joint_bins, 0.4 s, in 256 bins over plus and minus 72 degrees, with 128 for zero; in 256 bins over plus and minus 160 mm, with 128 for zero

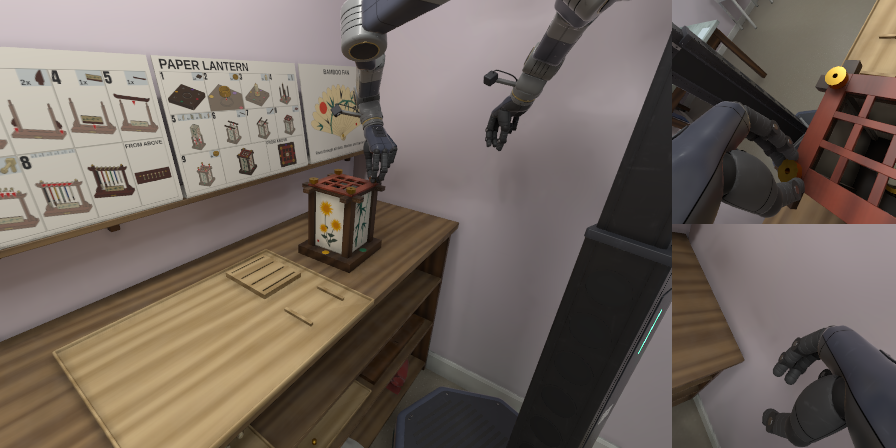R joints -97 76 139 132 -24 -33 -30, 303 -198 328, 0 0 -100, 83 -56 0, 34, tips 15 23 125, 24 71 126, 6 71 125, -10 40 67, -21 39 60. L joints 3 66 -103 35 100 -97 -159, 454 112 234, 0 0 -100, 98 -22 0, 18, tips 17 -29 125, 24 -60 126, 7 -63 126, -10 -43 56, -22 -42 51. Torso joints 836. Base. Camera -256 693 498, 76 -49 -41, -53 -85 3

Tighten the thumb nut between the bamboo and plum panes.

128 129 128 128 128 128 128 90 128 128 128 128 128 128 128 128 128 128 128 128 128 128 128 143 126 133 134 141 139 164 88 127 136 128 128 119 127 128 119 128 128 129 130 128 129 129 127 128 128 128
